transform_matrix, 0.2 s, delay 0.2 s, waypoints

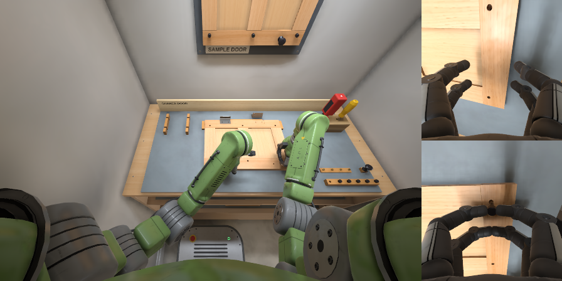R 438 -340 50, 0 0 -100, -100 0 0, 9, tips 19 -12 130, 18 13 130, -18 6 129, -18 -6 130. L 423 -80 66, 26 -1 -97, -97 0 -26, 69, tips 19 42 147, 18 -43 146, -18 -43 147, -18 42 146. Base. Head 0 56. Camera 103 -1 705, 56 0 -83, 0 -100 0
right matrix: 0.002 -1.000 -0.003 0.438 -1.000 -0.002 -0.002 -0.340 0.002 0.003 -1.000 0.050; gripper: 0.009; thumb: 0.019 -0.012 0.130; index: 0.018 0.013 0.130; middle: -0.018 0.006 0.129; ring: -0.018 -0.006 0.130
left matrix: -0.006 -0.965 0.262 0.423 -1.000 0.004 -0.007 -0.080 0.006 -0.262 -0.965 0.066; gripper: 0.069; thumb: 0.019 0.042 0.147; index: 0.018 -0.043 0.146; middle: -0.018 -0.043 0.147; ring: -0.018 0.042 0.146
base: 0.000 0.000 0.000
head: -0.002 0.978

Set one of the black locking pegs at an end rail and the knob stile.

right matrix: -0.008 -1.000 -0.001 0.440 -1.000 0.008 0.006 -0.343 -0.006 0.001 -1.000 0.045; gripper: 0.000; thumb: 0.019 -0.004 0.126; index: 0.018 0.001 0.124; middle: -0.018 -0.004 0.123; ring: -0.018 0.004 0.124
left matrix: -0.007 -0.967 0.254 0.423 -1.000 0.005 -0.010 -0.081 0.008 -0.254 -0.967 0.066; gripper: 0.068; thumb: 0.019 0.042 0.146; index: 0.018 -0.042 0.146; middle: -0.018 -0.043 0.146
